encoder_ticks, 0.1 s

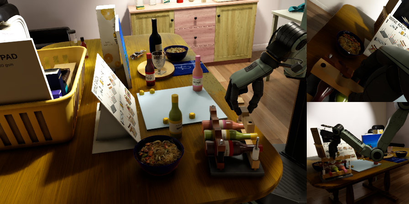R joints -27 23 108 -32 -106 42, 619 166 192, 0 0 -100, 85 -52 0, 17, tips 19 37 149, 30 73 150, 8 73 150, -13 52 68. Torso joints 624. Base. Camera 1233 747 666, -39 -79 -47, -88 47 -6
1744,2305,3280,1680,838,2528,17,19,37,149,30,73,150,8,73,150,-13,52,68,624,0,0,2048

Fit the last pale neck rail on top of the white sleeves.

1725,2308,3255,1673,846,2557,2,21,57,143,29,63,147,7,63,146,-13,52,68,624,0,0,2048
